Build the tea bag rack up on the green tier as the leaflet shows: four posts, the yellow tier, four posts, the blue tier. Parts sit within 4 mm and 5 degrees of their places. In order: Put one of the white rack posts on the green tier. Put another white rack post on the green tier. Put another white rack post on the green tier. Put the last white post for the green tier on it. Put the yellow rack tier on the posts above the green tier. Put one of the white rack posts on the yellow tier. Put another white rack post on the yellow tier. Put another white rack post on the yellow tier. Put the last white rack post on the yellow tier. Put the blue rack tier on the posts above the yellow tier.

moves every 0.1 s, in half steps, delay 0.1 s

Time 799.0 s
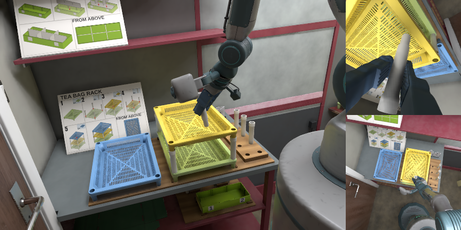C526 R507589429461585535434501425019e551446375

R396514469494490498500
R408508472496492498500
R423502476498494499500
R456498486
hold
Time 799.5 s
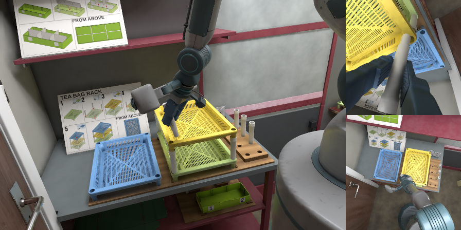C526 R482591422462587530439500421019e538450372

hold
hold
hold
hold
hold
R502498501
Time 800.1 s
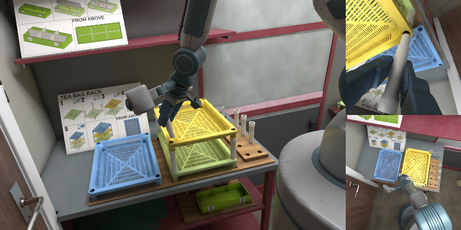C526 R482591422461587530439500421019e538450373

hold
hold
hold
R497516501
R494532504502498501500
R491530507
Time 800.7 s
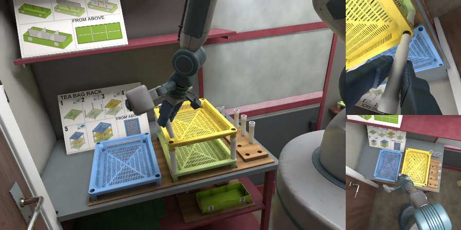C526 R481594422461587530439500420019e535452375

R494516504501500503500
R504504495508500512500
R513496490518500523500
R515494489522500529500
R515498491519500526500
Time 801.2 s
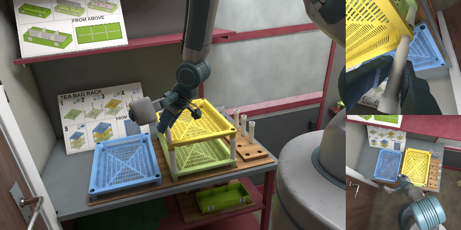C526 R481597422451579537440501420019e533456379

R510508496513500516500
R505514498
R503516499
R501516498
hold
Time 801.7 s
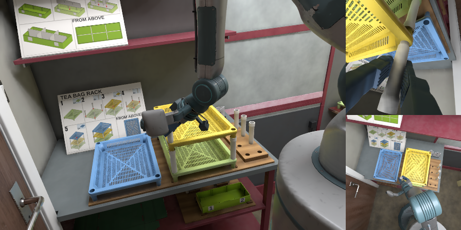C526 R483601421444571543440501420019e529461383

hold
R503500497
hold
R503498499500500500515
hold
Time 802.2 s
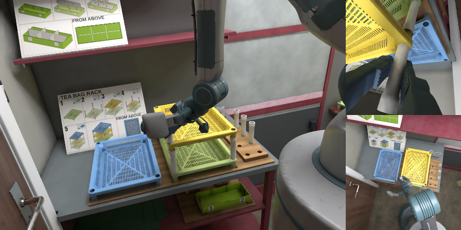C526 R483601421444571543440501420019e529462383

hold
R503498499
R504496495
R513482486
R524468475
